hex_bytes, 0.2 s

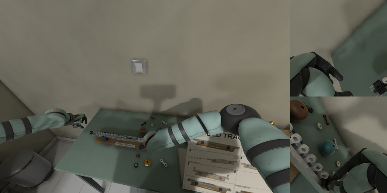R 95 550 300, 30 95 -1, 25 -7 97, 0, tips 13 34 104, 14 45 105, 6 37 56. L -401 513 393, 0 100 0, -3 0 -100, 13, tips 12 -21 104, 13 -58 105, 5 -36 62. Base. Head 10 31. Camera 627, -1 59 80, 100 2 0

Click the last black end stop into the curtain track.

808800821800800800FFF800800800800800800800800800800800800800800800D64800800800800800800800800800800800800800800
